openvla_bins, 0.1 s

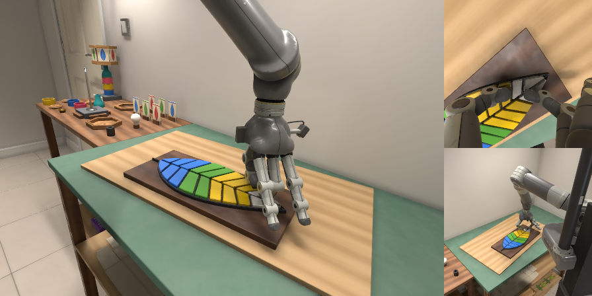R 84 97 528, -5 93 36, 28 36 -89, 22, tips 0 -25 159, 30 125 157, 0 20 161, -30 124 158. Base. Camera 339, 6 -92 -39

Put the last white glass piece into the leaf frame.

126 122 128 128 128 128 37 128 129 128 128 128 128 128 128 128 128 128 128 128 128 128
